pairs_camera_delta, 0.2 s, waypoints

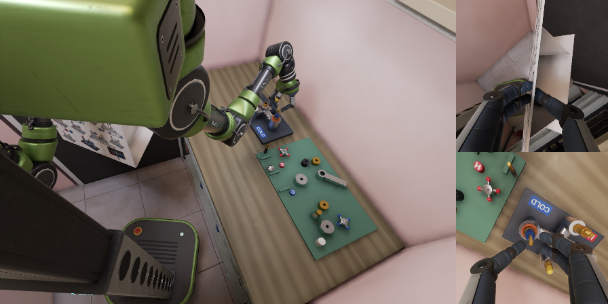R 224 -196 955, -10 56 83, -87 -45 20, 22, tips 0 -19 145, 12 20 147, -12 20 147. L -563 -189 800, -36 54 76, 35 -67 65, 0, tips 0 7 144, 12 -6 146, -12 -7 146. Base. Camera 1671, 8 -56 -82

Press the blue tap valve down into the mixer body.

R: position x=+1 y=-13 z=-19 rotation rx=-0.6 ry=+0.8 rz=-0.5 grip=-1 thumb thumb_x=+0 thumb_y=-1 thumb_z=+0 index index_x=+0 index_y=+0 index_z=+0 middle middle_x=+0 middle_y=-1 middle_z=+0 | L: position x=+1 y=-1 z=-1 rotation rx=+0.2 ry=-0.1 rz=+0.3 thumb thumb_x=+0 thumb_y=-25 thumb_z=-15 index index_x=+0 index_y=+24 index_z=-14 middle middle_x=+0 middle_y=+22 middle_z=-12 | base forward=+0 left=+0 turn_left=+0.0
